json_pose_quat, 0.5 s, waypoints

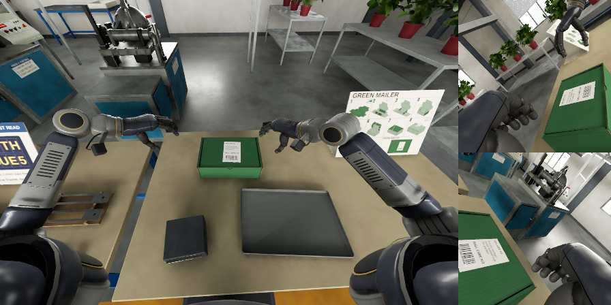R 517 -155 957, 19 20 -96, 78 57 27, 73, tips 15 3 124, 21 90 126, 4 91 125, -13 91 122, -27 91 108. L 502 230 982, 21 -37 -91, -45 78 -42, 73, tips 15 -3 125, 21 -90 125, 4 -91 125, -13 -91 122, -27 -89 109. Base. Head 0 50. Camera 110 0 1379, 64 0 -77, 0 -100 0
{"right": {"position": [0.517, -0.155, 0.957], "rotation": [0.040, 0.445, 0.885, 0.134], "gripper": 0.073, "thumb": [0.015, 0.003, 0.124], "index": [0.021, 0.090, 0.126], "middle": [0.004, 0.091, 0.125], "ring": [-0.013, 0.091, 0.122], "little": [-0.027, 0.091, 0.108]}, "left": {"position": [0.502, 0.230, 0.982], "rotation": [0.056, -0.252, 0.943, -0.210], "gripper": 0.073, "thumb": [0.015, -0.003, 0.125], "index": [0.021, -0.090, 0.125], "middle": [0.004, -0.091, 0.125], "ring": [-0.013, -0.091, 0.122], "little": [-0.027, -0.089, 0.109]}, "base": [0.000, 0.000, 0.000], "head": [0.001, 0.872]}

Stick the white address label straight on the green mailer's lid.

{"right": {"position": [0.502, -0.229, 0.983], "rotation": [0.056, 0.254, 0.943, 0.207], "index": [0.021, 0.091, 0.126], "middle": [0.004, 0.091, 0.126], "ring": [-0.013, 0.092, 0.122], "little": [-0.027, 0.093, 0.108]}, "left": {"middle": [0.004, -0.090, 0.125], "ring": [-0.013, -0.090, 0.122], "little": [-0.027, -0.092, 0.108]}}
